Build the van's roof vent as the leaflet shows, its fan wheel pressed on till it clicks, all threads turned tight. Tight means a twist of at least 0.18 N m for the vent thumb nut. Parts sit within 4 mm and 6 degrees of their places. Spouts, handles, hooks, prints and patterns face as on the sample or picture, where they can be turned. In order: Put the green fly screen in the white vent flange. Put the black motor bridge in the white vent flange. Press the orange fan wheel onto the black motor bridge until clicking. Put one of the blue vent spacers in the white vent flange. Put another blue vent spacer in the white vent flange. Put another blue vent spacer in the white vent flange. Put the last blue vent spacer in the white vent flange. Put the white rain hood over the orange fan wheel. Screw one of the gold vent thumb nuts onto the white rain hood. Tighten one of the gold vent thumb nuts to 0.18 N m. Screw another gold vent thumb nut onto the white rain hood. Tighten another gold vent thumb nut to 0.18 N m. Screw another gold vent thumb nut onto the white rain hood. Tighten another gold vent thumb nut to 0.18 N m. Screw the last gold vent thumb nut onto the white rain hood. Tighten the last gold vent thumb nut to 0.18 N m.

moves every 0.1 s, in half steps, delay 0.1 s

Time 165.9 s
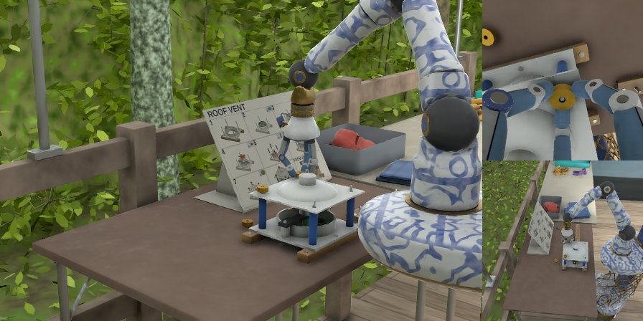C516 R539635684500600500600500505024t500480647i517510648m482510647e596521656

R500498500500466500500t500498499i502501499m498501499
R500500500500444500500t500497499i502501499
R502500499500418500500t500495500i506503500m495503500
R500500500500400500500t500495500i505503500m496503500
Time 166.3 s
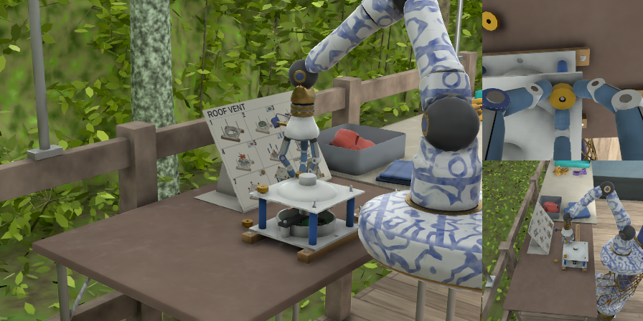C516 R539634684500600500595500531028t500478646i519511647m480511646e598522657

R502500499500394500500i504502500
R500500500500392500500
R500500500500390500500
R500500500500390500500
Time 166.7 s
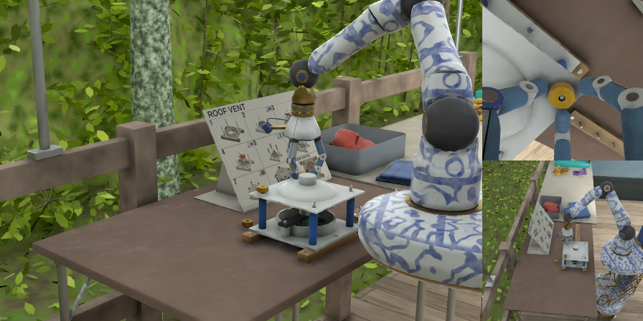C516 R539634684499600500545500589038t500473646i524514647m476514646e604527663

R500500500502392499500
R500500500502390499500
R500500500499390498500
R500500500499392498500
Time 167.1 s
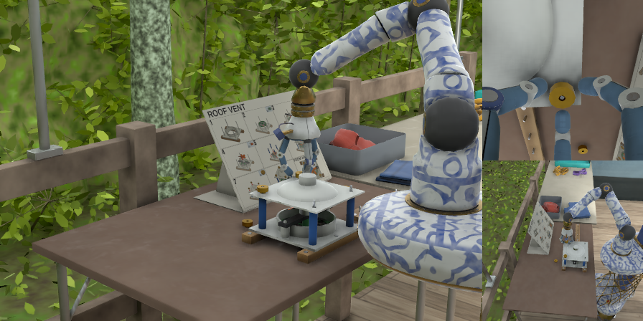C516 R539634684499600500465499593039t500473646i524514647m476514646e609533668

R500500500500392500500
R499500498500390500500
R500500500500390500500
R500500500500392500500
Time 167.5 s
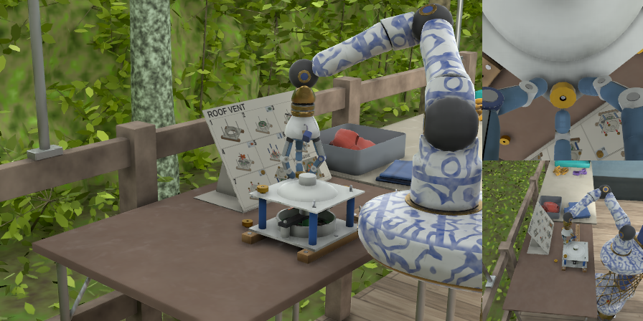C516 R539634684499600500407500537039t500473646i524514647m476514646e613541672

R500500500502392499500
R500500500502390499500
R499500498499390498500
R500500500499392498500e509534514
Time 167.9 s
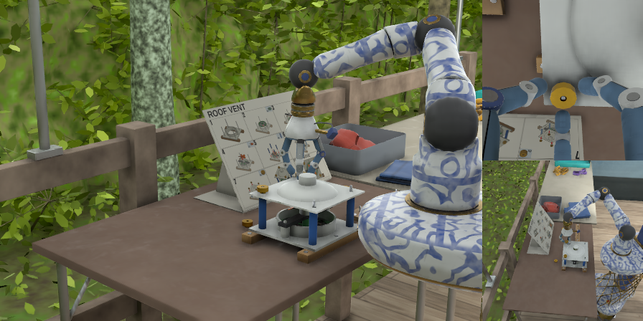C516 R539634684499600500410499457039t500473646i524514647m476514646e616547675

R500500500500392500500
R500500500500392500500
R499500498500390500500e501504502
R500498500500398500500
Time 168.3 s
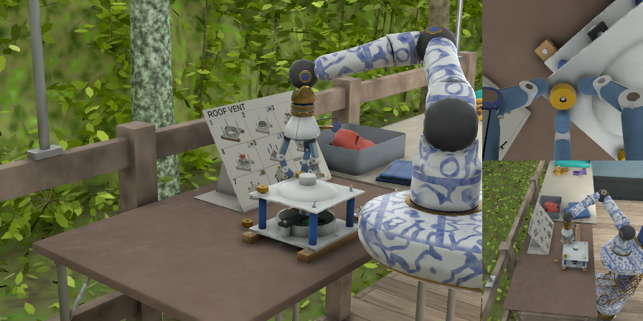C516 R539634684500600499471499404039t500473646i524514647m476514646e618554678

R500498500502436499500
R500500500500478500500
hold
hold
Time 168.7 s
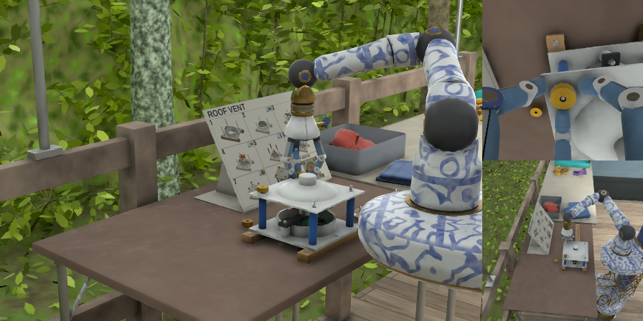C516 R539634684500600500520500402039t500473646i524514647m476514646e618554678

Rt500502500i497498500m502499500
R500500500501502502500t500504500i495497500m504498500
R500500500500504500500t500504500
R500500500500504500500t500504500i495497499m504498500
R500500500500508500500t500504500i495497499m504497500
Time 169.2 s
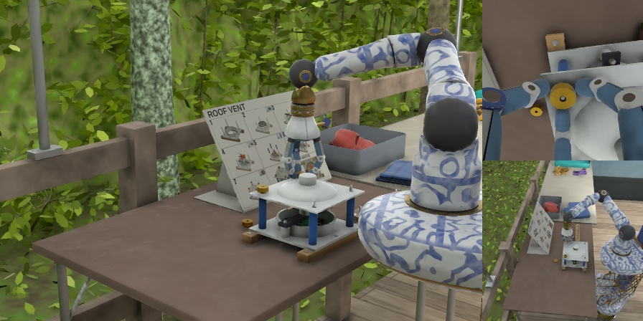C516 R539634684500600500518500402032t500476646i520512647m479512647e618554678

R502498499500514500500t500504500i495497500m504497500
R500498500500530500500t500504500i500501500m504497500
R500500500500550500500t500501500i498499499m502499499
R500500500500576500500t500508496i488494493m511494494
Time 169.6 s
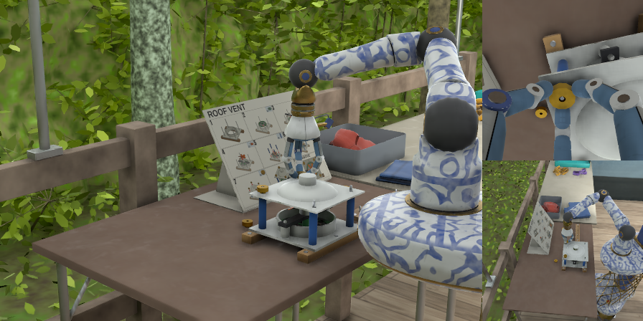C516 R539634684499600500505500400025t500480647i518510647m482510647e618553678

R500500500500596500500t500515493i479488488m519489489
R500500500500604500500t500520489i473485482m526484483
R500498500500606500500
R498498501500604500500i474487483
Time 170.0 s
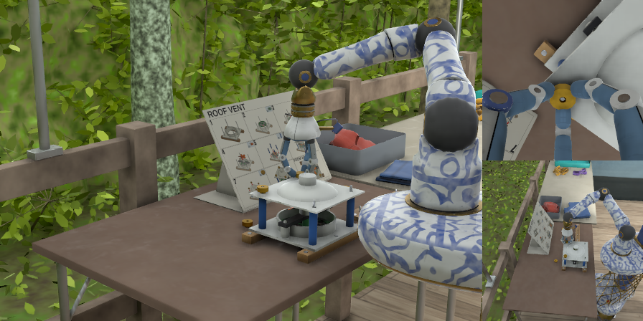C516 R539635684500600500442500419021t500482646i517508646m484510646e616547675

R498498501500604500500m524484483
R499498503500606500500i473488483
R501498502500606500500
R501498502500606500500e489474485
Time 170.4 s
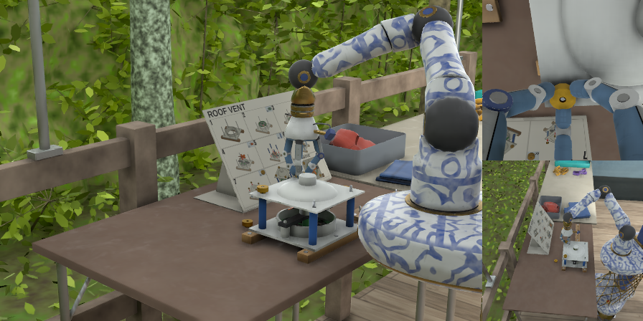C516 R539635684500600500401500485021t500482646i517507646m484510646e613540672

R501498502500606500500
R501498502501606502500i473489483
R501498502501606502500
R501498502500606500500
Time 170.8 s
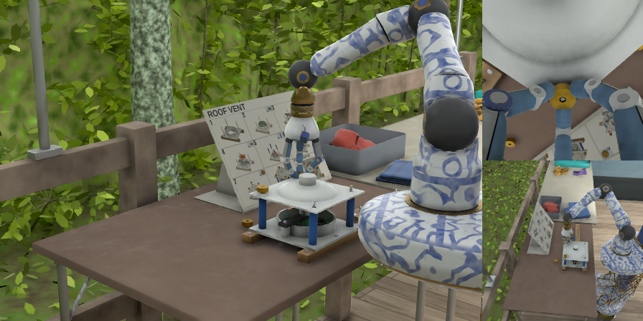C516 R539635684500600500420500560021t500482646i517507646m484510646e609534668

R501498502498604501500i472490484m523483484
R501498502500606500500
R501498502500604500500i471492483m522482484
R500498500500592500500i470493483m520481484
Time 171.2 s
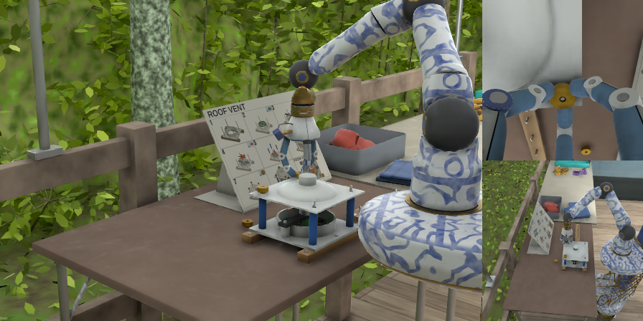C516 R539635684500600500487500599021t500482646i518506646m486512646e604528664

R498498501501576502500i469493482m518479485
R498498501500558500500
R498498501500542500500i468495482m516477485
R498498501500524500500
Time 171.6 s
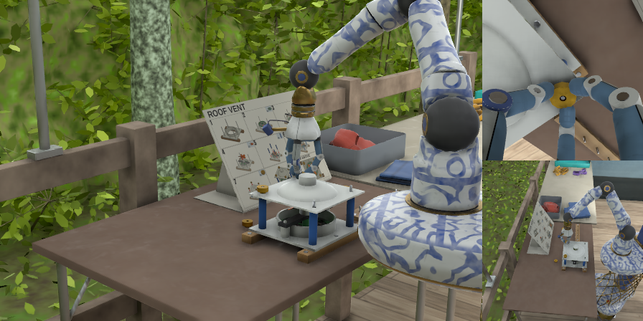C516 R539635684500600500543500590021t500482646i519505646m489513645e601524660

Rt501519490i467496482m515475485
hold
Rt501519490i466497482m514474485
Rt501515493i473495487m513481489
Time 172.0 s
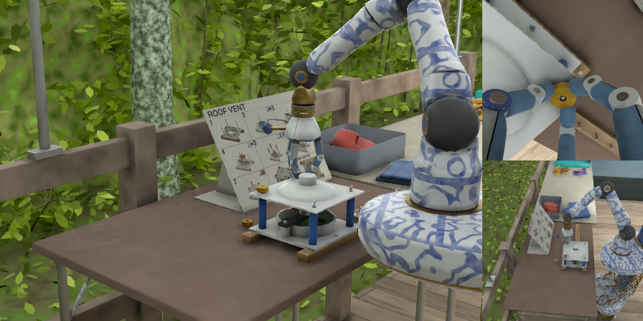C516 R539635684500600500552501586021t500482646i519505646m488513645e600524659

Rt500505498i491499497m504494497
R499496503t500499500i501500500m499500500
R499494503t500499500i501501500m499500500
R498490501t500499500i501502500m498500500
R498476501500496500500t500499500i501502500m498500500
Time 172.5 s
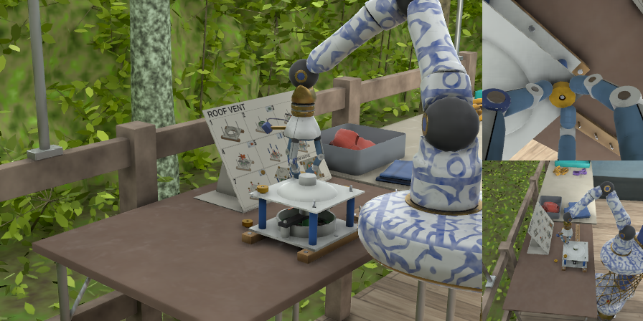C516 R539634684500600500552501585026t500479647i521505647m487515646e600524659

R501460502500488500500t500495499i504504500m494502500
R507452510500476500500t500494500i504506500m492501501
R515452522500464500500t500495500i503506500m492500501
R527464543500454500500m494499500
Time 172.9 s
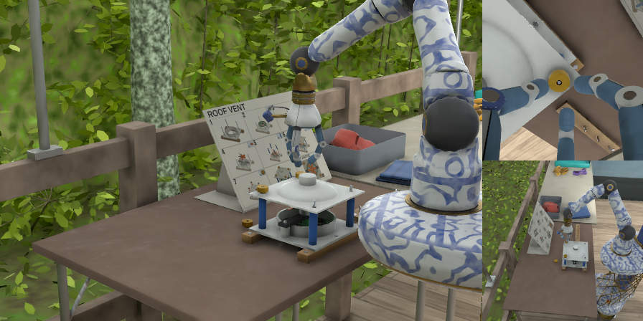C516 R540625686499600500540500591035t500474646i524510646m481516646e603521657

R539480563499446498500i500503500m496499500
R547506575499440498500t500499500m498499500
R550528578500438500500
R549540579502436499500
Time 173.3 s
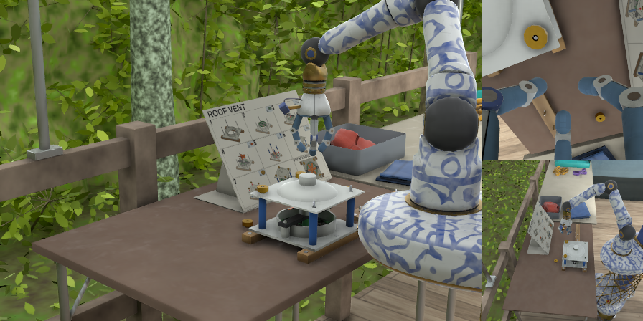C516 R549623700499600499500501600040t500472646i524514647m476514646e612526661

R549546579502434499500
R548548577502436499500
R547546575502436499500
R548546577502434499500
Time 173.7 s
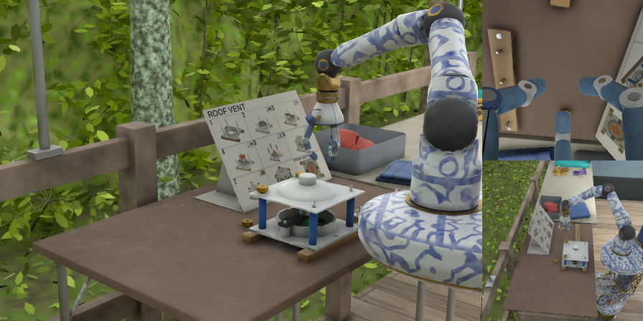C516 R560633717500600499453500588040t500472646i524514647m476514646e619539670

R548546577502434499500
R547546575502436499500
R545546576502436499500
R543548571502438499500
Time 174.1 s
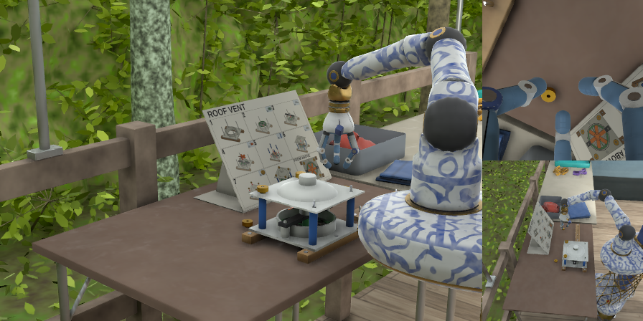C516 R571643733500600499417500555040t500472646i524514647m476514646e624554677

R536548562502444499500
R522544541502460499500
R509538518502478499500
R503522505503490501500
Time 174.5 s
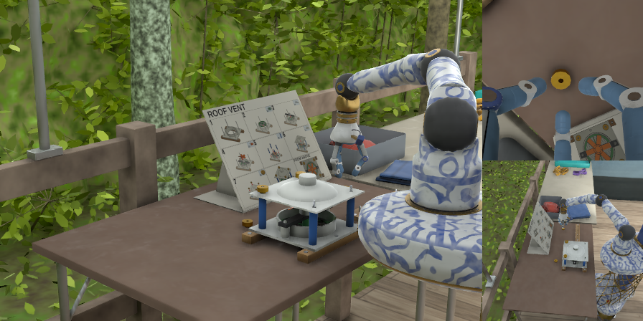C516 R578654744500600499403500523040t500472646i524514647m476514646e622567681

hold
R497498499502500499500
hold
R500502500
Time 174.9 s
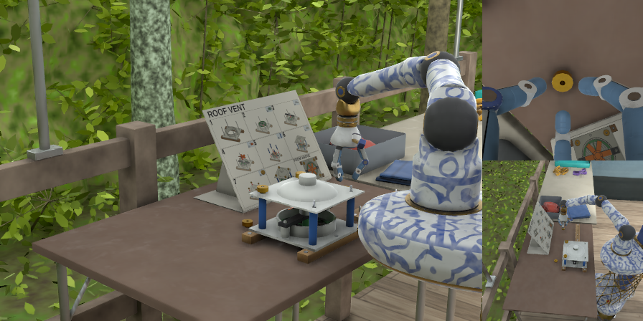C516 R578655745500600500402500520040t500472646i524514647m476514646e623569682

R500520500
R500536500
R500540500
R500532500
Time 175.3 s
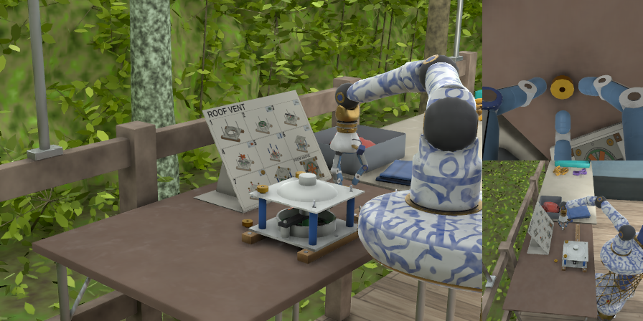C516 R578661745500600500402500520040t500472646i524514647m476514646e622571682

R499518498
hold
R500500500
hold
Rt500502500i498499500m502499500
